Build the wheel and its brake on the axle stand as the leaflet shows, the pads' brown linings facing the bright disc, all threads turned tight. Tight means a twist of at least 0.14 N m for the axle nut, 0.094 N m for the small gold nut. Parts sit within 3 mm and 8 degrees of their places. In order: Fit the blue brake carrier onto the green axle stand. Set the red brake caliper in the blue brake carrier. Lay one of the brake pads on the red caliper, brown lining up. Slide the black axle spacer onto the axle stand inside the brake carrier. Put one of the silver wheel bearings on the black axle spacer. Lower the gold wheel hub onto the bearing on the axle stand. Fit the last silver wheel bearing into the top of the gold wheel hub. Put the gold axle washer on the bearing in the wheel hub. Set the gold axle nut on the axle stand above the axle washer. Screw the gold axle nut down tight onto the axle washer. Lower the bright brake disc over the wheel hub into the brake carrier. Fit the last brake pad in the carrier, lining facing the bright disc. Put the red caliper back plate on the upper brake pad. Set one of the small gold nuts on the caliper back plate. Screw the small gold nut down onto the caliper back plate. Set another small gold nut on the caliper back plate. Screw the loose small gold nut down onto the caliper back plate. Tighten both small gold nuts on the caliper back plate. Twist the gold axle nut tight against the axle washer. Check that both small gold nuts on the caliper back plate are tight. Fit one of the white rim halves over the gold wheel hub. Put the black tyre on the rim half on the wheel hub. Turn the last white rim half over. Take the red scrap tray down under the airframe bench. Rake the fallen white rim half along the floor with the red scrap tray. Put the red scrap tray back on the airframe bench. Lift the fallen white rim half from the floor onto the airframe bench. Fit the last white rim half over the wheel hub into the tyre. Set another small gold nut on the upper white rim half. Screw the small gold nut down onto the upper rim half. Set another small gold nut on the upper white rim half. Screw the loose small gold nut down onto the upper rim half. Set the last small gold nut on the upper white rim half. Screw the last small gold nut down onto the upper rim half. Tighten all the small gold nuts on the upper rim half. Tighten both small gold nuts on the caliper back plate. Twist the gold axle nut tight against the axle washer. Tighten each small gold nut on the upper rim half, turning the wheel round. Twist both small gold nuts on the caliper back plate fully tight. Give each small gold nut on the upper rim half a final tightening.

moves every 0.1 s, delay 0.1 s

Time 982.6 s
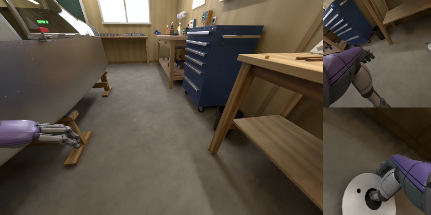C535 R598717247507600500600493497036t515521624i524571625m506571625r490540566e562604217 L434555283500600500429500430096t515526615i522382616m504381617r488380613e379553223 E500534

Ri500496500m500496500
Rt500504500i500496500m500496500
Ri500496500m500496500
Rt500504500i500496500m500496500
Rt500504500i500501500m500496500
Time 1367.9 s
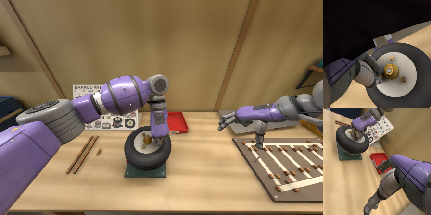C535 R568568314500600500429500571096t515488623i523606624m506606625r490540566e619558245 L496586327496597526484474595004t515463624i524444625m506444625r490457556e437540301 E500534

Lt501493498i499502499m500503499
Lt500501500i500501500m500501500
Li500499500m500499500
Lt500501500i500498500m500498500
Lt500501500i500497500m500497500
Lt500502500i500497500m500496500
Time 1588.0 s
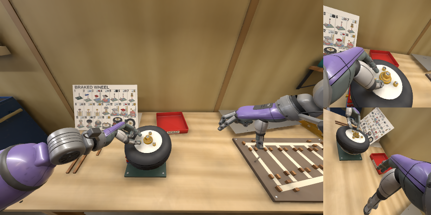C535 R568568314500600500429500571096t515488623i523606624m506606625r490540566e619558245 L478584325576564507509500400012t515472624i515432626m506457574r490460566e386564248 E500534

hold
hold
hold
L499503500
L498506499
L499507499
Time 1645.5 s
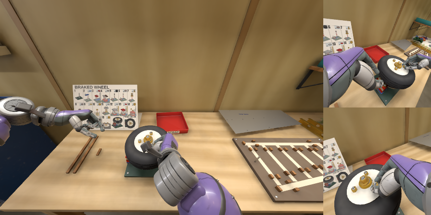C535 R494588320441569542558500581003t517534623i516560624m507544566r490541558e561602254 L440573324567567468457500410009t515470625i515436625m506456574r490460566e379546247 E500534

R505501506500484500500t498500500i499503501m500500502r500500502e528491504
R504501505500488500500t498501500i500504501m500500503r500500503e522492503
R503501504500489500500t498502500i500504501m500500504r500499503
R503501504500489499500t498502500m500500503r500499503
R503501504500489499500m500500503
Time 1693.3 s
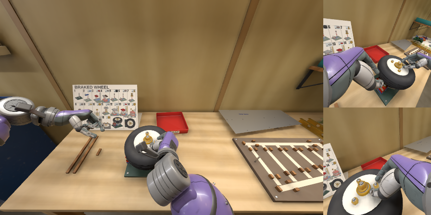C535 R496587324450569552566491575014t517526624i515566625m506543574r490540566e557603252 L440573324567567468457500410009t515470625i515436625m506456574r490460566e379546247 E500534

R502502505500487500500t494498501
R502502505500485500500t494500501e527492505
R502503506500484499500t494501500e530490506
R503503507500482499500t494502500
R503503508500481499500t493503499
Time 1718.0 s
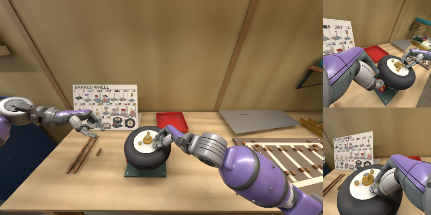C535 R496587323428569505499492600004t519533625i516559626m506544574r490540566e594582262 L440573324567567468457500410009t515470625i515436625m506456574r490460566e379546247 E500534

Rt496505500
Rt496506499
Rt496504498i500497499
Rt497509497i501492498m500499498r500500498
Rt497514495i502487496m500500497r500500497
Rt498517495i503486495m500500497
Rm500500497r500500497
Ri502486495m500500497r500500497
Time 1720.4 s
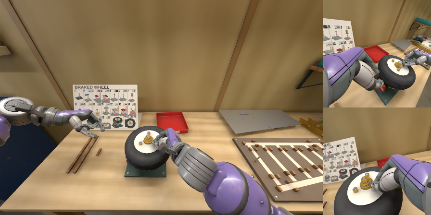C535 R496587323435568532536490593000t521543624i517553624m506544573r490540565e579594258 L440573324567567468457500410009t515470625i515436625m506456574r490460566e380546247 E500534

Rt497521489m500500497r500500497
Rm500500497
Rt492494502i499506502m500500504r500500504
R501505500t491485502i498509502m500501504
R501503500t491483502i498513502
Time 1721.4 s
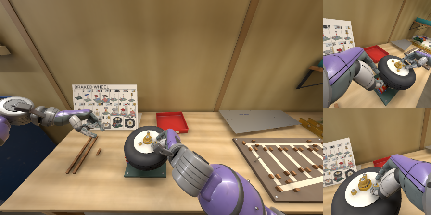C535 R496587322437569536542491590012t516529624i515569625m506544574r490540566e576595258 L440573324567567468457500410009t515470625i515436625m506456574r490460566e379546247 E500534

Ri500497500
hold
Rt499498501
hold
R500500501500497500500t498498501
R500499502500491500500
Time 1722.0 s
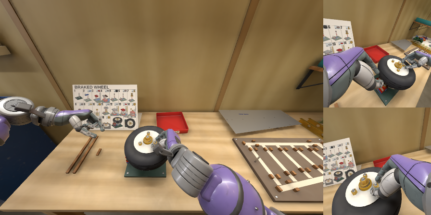C535 R496587322437569535541491591011t515528624i515565625m507544574r490540566e576595258 L440573324567567468457500410009t515470625i515436625m506456574r490460566e379546247 E500534

R501499502500486500500
R502499502500483500500
R501500503500481500500
R501500503500481500500e527478507
R501500503500485500500t499500500
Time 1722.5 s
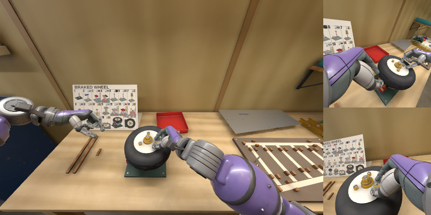C535 R496586323430569517515491598013t514527625i515565625m507544574r490540566e586589260 L440573324567567468457500410009t515470625i515436625m506456574r490460566e379546247 E500534

R501500501500492500500
R500500500t500501500
hold
hold
R500502500t501501499
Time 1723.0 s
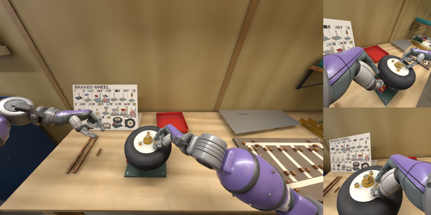C535 R496586323429569510505491599012t514528625i515565625m507544574r490540566e592584261 L440573324567567468457500410009t515470625i515436625m506456574r490460566e379546247 E500534

R500503500
R500504499
R499505500
R499504500t499499501
Rt498498501
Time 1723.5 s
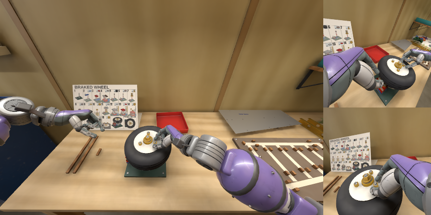C535 R496587323429569510505491599010t517530624i515565625m507544574r490540566e592585261 L440573324567567468457500410009t515470625i515436625m506456574r490460566e379546247 E500534

Rt497498501
Rt496497501
hold
Rt495497500
hold
Rt494497500
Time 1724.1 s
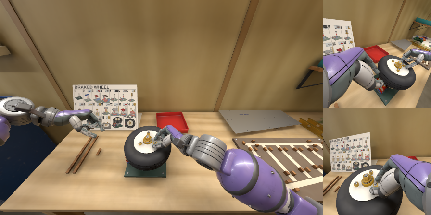C535 R496587323428569510505491599010t517529624i515565625m507544574r490540566e592585261 L440573324567567468457500410009t515470625i515436625m506456574r490460566e379546247 E500534

Rt494496500
Rt493496500
R500504500
Rt493496501
Rt495500501i500498500
Rt497503500i500495500
Rt498504500
Rt498505500i501495500
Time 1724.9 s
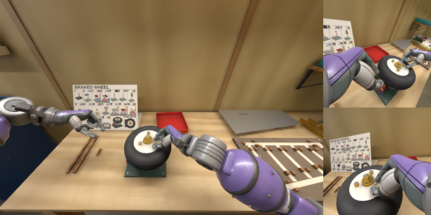C535 R496587323428569510505491599009t517530625i515563625m507544574r490540566e592585261 L440573324567567468457500410009t515470625i515436625m506456574r490460566e379546247 E500534

Ri500495500
Rt497506499i500497500
R499503501500500500500t497507499i500500499
Rt497508499i500500499
Rt497508499
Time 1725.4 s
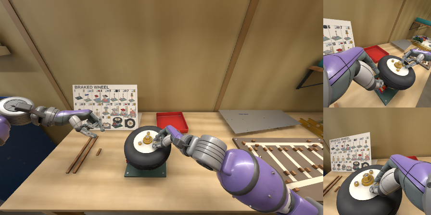C535 R496587323428569509505491600005t518532625i515560626m506544574r490540566e592585261 L440573324567567468457500410009t515470625i515436625m506456574r490460566e379546247 E500534

Rt497509499i500499500
Rt497510499i500499500
Rt498505498i500498499
Rt499510497i501492498m500499498r500500499
Rt500515494i502486496m500500497r500500497
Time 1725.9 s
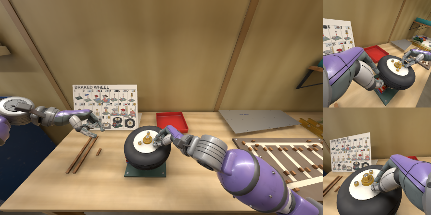C535 R496587323428569509504491599000t517538626i515561625m506544574r490540566e592585261 L440573324567567468457500410009t515470625i515436625m506456574r490460566e379546247 E500534

Rt500517493i502485495m500500497
Rm500500497r500500497
Rm500500497r500500497
Rt501516495m500500497
Rm500500497r500501497
R499504501t501520493i503484494m500500497
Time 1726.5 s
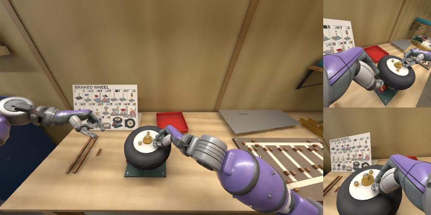C535 R496587323428569510505491599000t516538625i516558625m507544569r490540561e592585261 L440573324567567468457500410009t515470625i515436625m506456574r490460566e379546247 E500534

R499504501499502500500t503529487i505476489m500500497r500501497
R499504501499504499500t503531486i505474488m500500497
R498504500499506499500m500500497r500501498
R498505500500508499500i504479490m500501498
R498506500500509500500
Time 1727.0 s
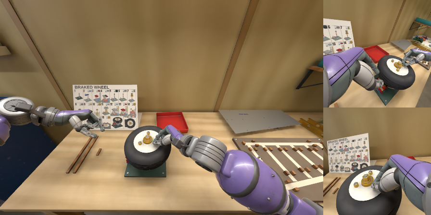C535 R496586323429569513509491599000t521543624i516554624m507544564r490542557e590586261 L440573324567567468457500410009t515470625i515436625m506456574r490460566e379546247 E500534

R498506500499510500500i504478489r500501499
R497506500499511500500
R497506500499512499500
R498507500499513499500
R498508500499513499500
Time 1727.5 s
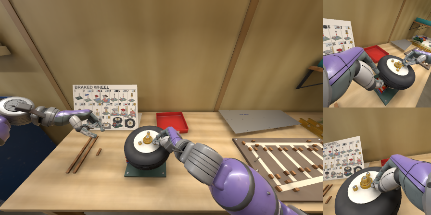C535 R496586323432569525526491596000t520543624i518554624m507545563r490543556e583592259 L440573324567567468457500410009t515470625i515436625m506456574r490460566e379546247 E500534

R498506498499514500500e479511497
R498504497499513500500t494518491
R499504497499508500500t491493503i499503501m499498511r500497510
R499504498499503499500t492503499i501492497m500498509r500497509
Rt493513494i503481492m500500504r500499504
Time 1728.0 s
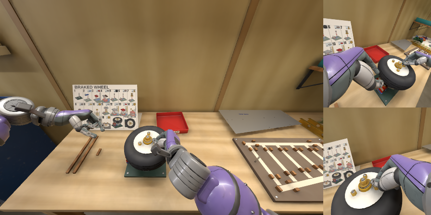C535 R496587323438568539546491589000t525550622i517555625m506544566r490542558e574597258 L440573324567567468457500410009t515470625i515436625m506456574r490460566e379546247 E500534

Rt495518490i505474488m500500497r500500497
R500503500t496517491i504476488m500500498r500500497
R500500499t494507496i503484493r501500500
R499498499t491490502i500500499m500500502r500500504
R499498499t490478503i498511501m500500505r500500505
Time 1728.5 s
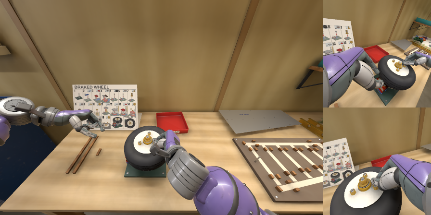C535 R496587323439569539546491588000t526551621i517553624m507543569r490540561e573597258 L440573324567567468457500410009t515470625i515436625m506456574r490460566e379546247 E500534

Rt491478503i498513502
R500501499t491479503
Rt490480503i499504501
Rt488481503
Rt486481503
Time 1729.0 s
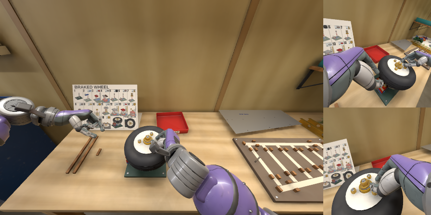C535 R495586323439569539546491588003t523537622i515566626m507543574r490540566e573597258 L440573324567567468457500410009t515470625i515436625m506456574r490460566e379546246 E500534

Rt485480503
Rt483480503
R500503495t482478502i500501500
R500500495t480477502
R500497494t479476501
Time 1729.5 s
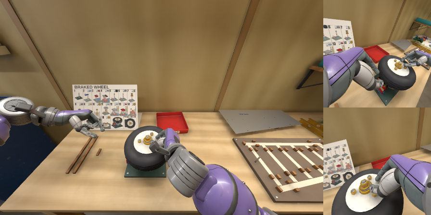C535 R495586323439569540547491588006t521534623i515566626m507543574r490540566e572596258 L440574324567567467457500410009t515470625i515436625m506456574r490460566e380546246 E500534

R500495492t479475500
R499494490500497499500t479475500
R498495486500496500500t480474499
R498496484499495500500t481473499
R500500487t484478498
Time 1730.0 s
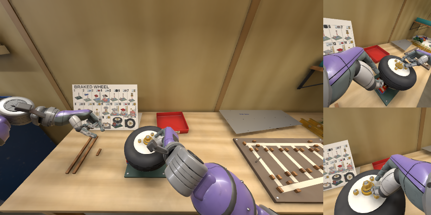C535 R494583322439569539546490588014t513527625i515567626m507543574r490540566e571596259 L440574324567566467457500410009t515470625i515436625m506456574r490460566e380546246 E500534

Rt508508501
Rt512515501
Rt514517500
R500500499501501500500t508508500i500499500
R499501499501505500500t504502500i500498500
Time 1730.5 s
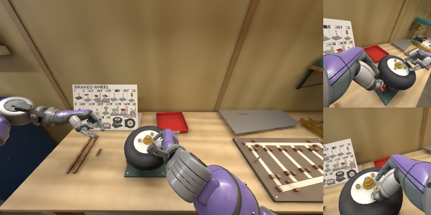C535 R494584320438570536543492590017t511523625i515567626m507543574r490540566e571597259 L440573324567567468457500410009t515470625i515436625m506456574r490460566e379546247 E500534

R497502498500510500500t501505499i500493499m500500499r500500499
R496503498500513500500t500504500i499500500m499500500r500500501e478506500
R497503498500512500500t500503500
R498502499500508500500i499503500m500500501r500500501
hold
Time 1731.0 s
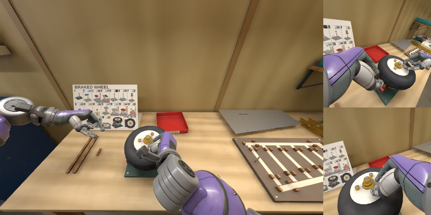C535 R493584319445569546557491582010t515529624i515564626m506543574r490540566e564599259 L440573324567567468457500410009t515470625i515436625m506456574r490460566e379546247 E500534

hold
hold
R501502500
R501504500
R501506500
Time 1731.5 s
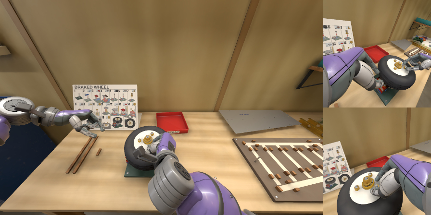C535 R493585319446569548559491580010t515529625i515565626m506543575r490540567e562599258 L440573324567567468457500410009t515470625i515436625m506456574r490460566e379546247 E500534

R501506500
R501505500
R500505500
R500505500
Rt497499500
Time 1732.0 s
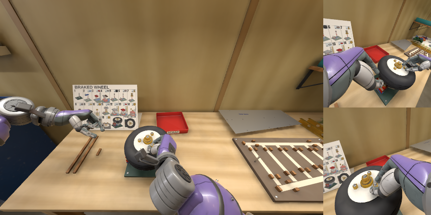C535 R493587319445569548559491580009t518530624i515565626m506543575r490540567e563600257 L440573324567567468457500410009t515470625i515436625m506456574r490460566e379546247 E500534

Rt496499500
Rt495498500
Rt494498500
Rt493498500
hold
Rt492498500
hold
Rt492497500
Rt491497500
Rt494500500i500496500
Rt497503500i500494500
Ri500494500
Rt497503500i500494500
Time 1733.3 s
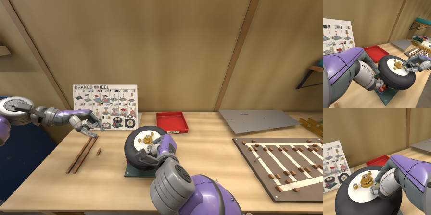C535 R493587319445569548559491580007t518531624i515562626m506543575r490540567e564600257 L440573324567567468457500410009t515470625i515436625m506456574r490460566e379546247 E500534

Rt497504500i500494500
Ri500499500
Rt497502500i500499499
Rt497505498i501490497m500500499r500500499
Rt497509497i502484495m500500497r500500497
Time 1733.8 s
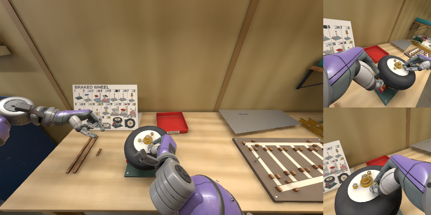C535 R493587319445569548559491580003t519533625i515559627m506543575r490540567e564600257 L440573324567567468457500410009t515470625i515436625m506456574r490460566e379546247 E500534

Rt498513495i504480493
Rt498514495i503482493m500500497r500500497
Rm500500497r500500497
Rm500500497r500500497
hold
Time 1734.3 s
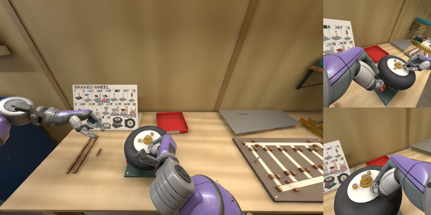C535 R493587319446569548559491580001t519534624i516556626m506544569r490541561e564600257 L440573324567567468457500410009t515470625i515436625m506456574r490460566e379546247 E500534

R499503500499499500500i503483494m500500497r500501497
hold
Rm500500497r500501497
Rt499517494i504480492m500500497
R499503499500503499500t500526490i506472487r500501498
R499503499500506500500t500527488i506470485m500501498
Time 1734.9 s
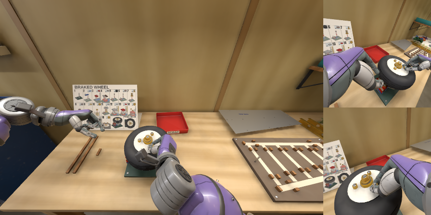C535 R493587319445569547559491581001t519534624i516556626m506544565r490542557e564600257 L440573324567567468457500410009t515470625i515436625m506456574r490460566e379546247 E500534

R498502499499508500500t500525489r500501499
R498502499499510500500m500501499
R498502499499512500500e481501502
R498503499500513500500
R498503499500514499500
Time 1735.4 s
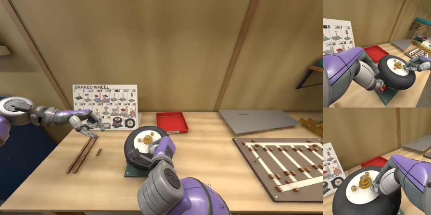C535 R493587319453569555570492571000t518537623i516553626m506545563r490543556e556601256 L440573324567567468457500410009t515470625i515436625m506456574r490460566e379546247 E500534

R498503499499514499500
R498503500499509499500
hold
Rt502523490
hold
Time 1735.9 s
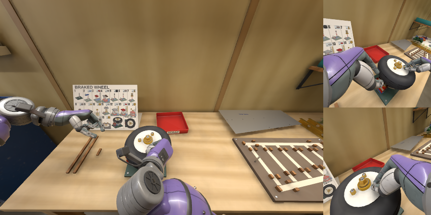C535 R493588319463569563581491558000t517538623i517553626m506545563r490543556e548601257 L440574324567567468457500410009t515470625i515436625m506456574r490460566e379546247 E500534

R500502501t502518493i504479490
R500501501t500506498i501493497
R500500501t500499500i500501500
R500499500t500499500i500501500
Rt500499500i500502500
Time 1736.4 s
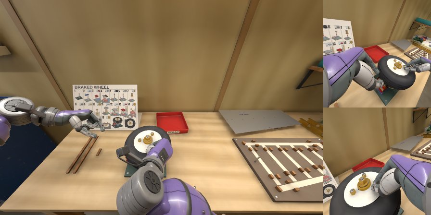C535 R493588319464569562581491558000t517536623i516554626m507545563r490543556e548601257 L440573324567567468457500410009t515470625i515436625m506456574r490460566e379546247 E500534

Rt500499500i500502500
Rt500495500i499507500m500500502r500499502
Rt499491500i499511499m500501504r500499505
Rt498490500i499509499m500499506r500497506
Rt497490501i499504500m500500504r500498506
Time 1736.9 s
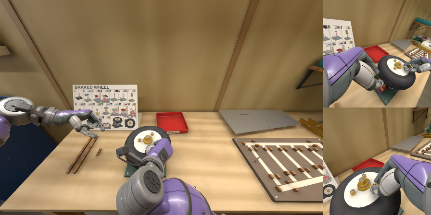C535 R493587319464569562581491557008t517531623i516562625m507545565r490542558e548601257 L440573324567567468457500410009t515470625i515436625m506456574r490460566e379546247 E500534

Rt497492501m500498505r500499505
R499501500t497494501
R499500500500495500500t496495501i500499500m500499504
R499500501500490500500t496496501r500500501
R500500502500486500500t496498501e522499502
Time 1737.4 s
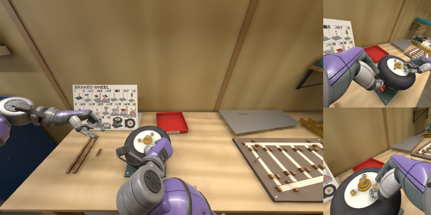C535 R493587319462569561580491559016t516523624i515566626m507543572r490540565e548601257 L440574324567567468457500410009t515470625i515436625m506456574r490460566e379546247 E500534

R500501502500485500500
R500501501500490500500t496499500
Rt496500500
hold
Rt496500500
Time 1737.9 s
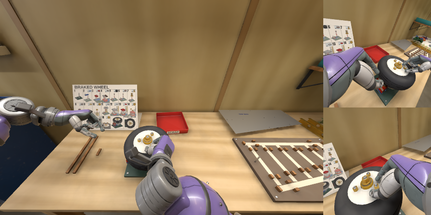C535 R492586319451569554568491573016t515524625i515566626m507543574r490540566e556601257 L440573324567567468457500410009t515470625i515436625m506456574r490460566e379546247 E500534

Rt496500500
R501503500
R501504499t496501500
R501506499
R501507500t495501499
hold
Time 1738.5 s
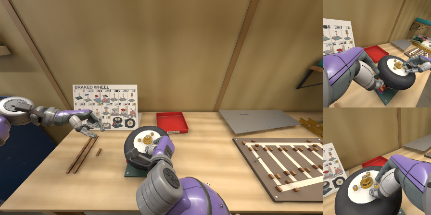C535 R492587319451568554568492573014t517525625i515566626m507543574r490540566e557601257 L440573324567567468457500410009t515470625i515436625m506456574r490460566e379546247 E500534

Rt493500499
Rt492500500
Rt491500500
hold
R501505501t490500499
hold
Rt489500499
Rt489501499
Rt488501499
hold
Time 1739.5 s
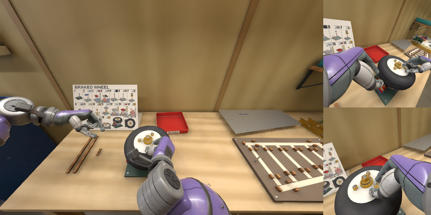C535 R492587319450568554568492573014t517525624i515566626m507543574r490540566e557601256 L440573324567567468457500410009t515470625i515436625m506456574r490460566e379546247 E500534

Rt492502500i500497500
Rt497504500i501495500
Rt498504500i501494500
Rt497505500i500494500
Rt496505500i500499500
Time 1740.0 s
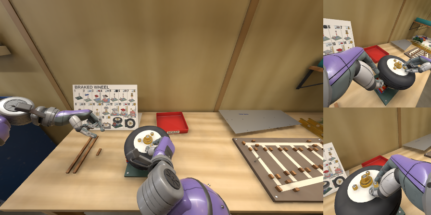C535 R492587318451568554568492573010t519528624i516562626m507543574r490540566e557601256 L440573324567567468457500410009t515470625i515436625m506456574r490460566e379546247 E500534

Rt496505500
Rt496505500
Rt496506500
Rt495506500
Rt495506499
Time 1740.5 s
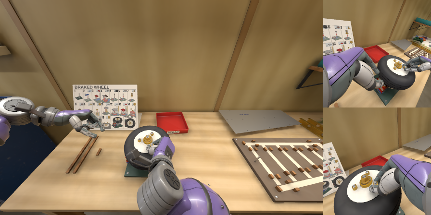C535 R492587319451569554568492573004t520534625i516561626m507543574r490540566e557601256 L440573324567567468457500410009t515470625i515436625m506456574r490460566e379546247 E500534

Rt495503499i500498499
Rt496506498i501492498r500500499
Rt497511496i502487496m500500497r500500497
Rt497515495i502484495
Rm500500497r500500497
Rt497515495m500500497r500500497
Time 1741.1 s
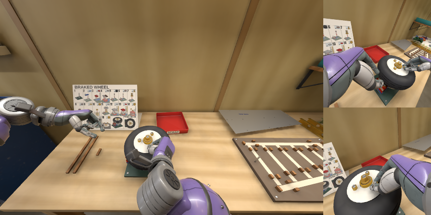C535 R492588319451568554568491573000t519537625i516560625m507543571r490540563e557601256 L440573324567567468457500410009t515470625i515436625m506456574r490460566e379546247 E500534

Rm500500497
Rm500500497r500500497
hold
Rt498518493i503483493m500500497r500501497
R500504501499501499500t499526488i505475488m500500497
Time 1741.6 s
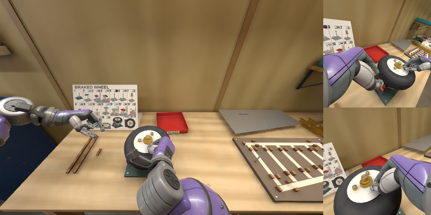C535 R492587319451568554568491573000t519537625i516560626m507544567r490540559e557601256 L440573324567567468457500410009t515470625i515436625m506456574r490460566e379546247 E500534

R501503501499502499500t499528487i505473487m500500497
R501503501499503499500m500501498r500501499
R501502501500504500500
R501502501500505500500
R501502501500505500500m500501499r500501499
